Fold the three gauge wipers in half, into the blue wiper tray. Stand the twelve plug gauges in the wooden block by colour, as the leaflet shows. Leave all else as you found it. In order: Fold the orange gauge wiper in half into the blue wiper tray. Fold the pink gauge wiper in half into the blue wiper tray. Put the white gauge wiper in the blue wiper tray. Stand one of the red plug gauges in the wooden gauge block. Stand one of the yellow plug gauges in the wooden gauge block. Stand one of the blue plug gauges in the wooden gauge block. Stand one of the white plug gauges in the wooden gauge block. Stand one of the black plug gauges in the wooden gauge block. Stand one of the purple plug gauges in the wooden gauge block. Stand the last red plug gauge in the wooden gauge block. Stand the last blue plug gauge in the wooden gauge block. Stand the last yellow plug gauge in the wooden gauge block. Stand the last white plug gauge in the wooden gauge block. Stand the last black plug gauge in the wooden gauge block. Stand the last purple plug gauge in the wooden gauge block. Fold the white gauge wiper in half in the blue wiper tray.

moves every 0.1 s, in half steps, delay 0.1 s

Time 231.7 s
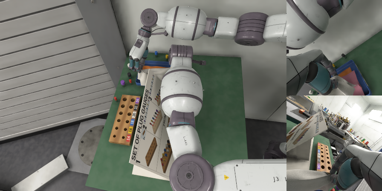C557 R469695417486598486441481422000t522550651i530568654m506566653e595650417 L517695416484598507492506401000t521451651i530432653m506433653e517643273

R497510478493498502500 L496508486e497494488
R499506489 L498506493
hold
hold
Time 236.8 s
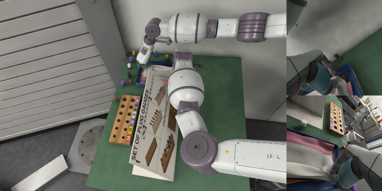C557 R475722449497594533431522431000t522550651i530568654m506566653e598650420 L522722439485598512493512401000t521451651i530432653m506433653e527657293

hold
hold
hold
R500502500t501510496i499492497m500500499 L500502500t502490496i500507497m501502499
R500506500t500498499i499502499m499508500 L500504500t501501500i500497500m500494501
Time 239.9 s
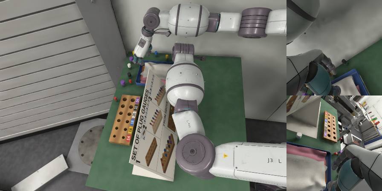C557 R475707446496595530431519430036t522529654i530586654m506586654e600648424 L521706436485598514494513401036t521471653i530414654m506414654e523651289

hold
L502508497502500497500
L505516494507500495500
L509526489511502496500
L511532486514502496500
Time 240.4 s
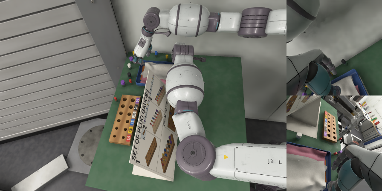C557 R475706446496595530431519430036t522529654i530586654m506586654e600648424 L522708436487598516494515401036t521471653i530414654m506414654e523652288

R500498500 L514536483516502492500
L514540483516500492500
L511542483515500494500
L511544486511502496500
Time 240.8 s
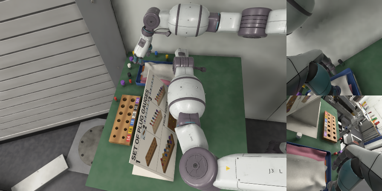C557 R475706446496595530431519430036t522529654i530586654m506586654e600648424 L524715433491596526494525403036t521471653i530414654m506413654e526660280

L504542488e508516483
L503536492503500500500e505510491
L501526496e504508495
L502520497e504508498
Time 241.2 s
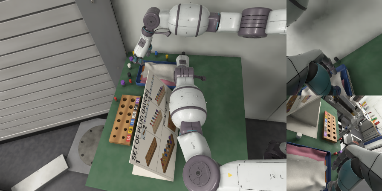C557 R475706446496595530431519430036t522529654i530586654m506586654e600648424 L526723431493595531494530405036t521471653i530414654m506413654e528664276

Le503504500
hold
hold
hold
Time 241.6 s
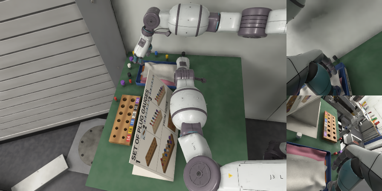C557 R475706446496595530431519430036t522529654i530586654m506586654e600648424 L526725430492595531494531405036t521471653i530414654m506413654e528665276

hold
L500502500
hold
L500502500
L500502500
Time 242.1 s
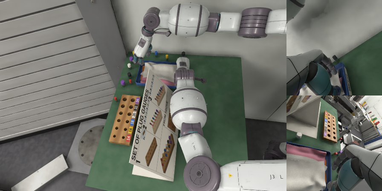C557 R475706446496595530431519430036t522529654i530586654m506586654e600648424 L526726430493595531494531405036t521471653i530414654m506413654e528665276

hold
L500504500
hold
hold
L499502502
Lt501500500
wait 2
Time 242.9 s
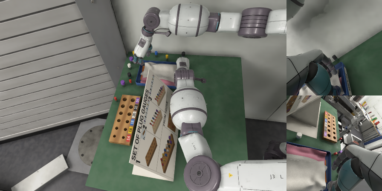C557 R475706446496595530431519430036t522529654i530586654m506586654e600648424 L526726430493595531494530405036t521470653i530414654m506413654e529665277

L498502499
L497502495
L496502492
L496502489
L496502489t500502501
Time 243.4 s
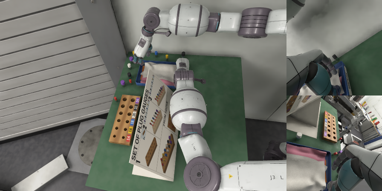C557 R475706446496595530431519430036t522529654i530586654m506586654e600648424 L525726429492595531494530405034t522469653i530414654m506413654e528665275

L493504489
L495504493t500503501
Lt500504501
hold
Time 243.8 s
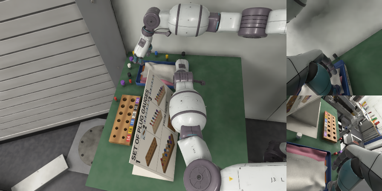C557 R475706446496595530431519430036t522529654i530586654m506586654e600648424 L525726428492595531494531405033t522468653i530414654m506413654e528665274

L498504499t499505500
Lt499506500
L498502499
L498498499t500506501
L497496498
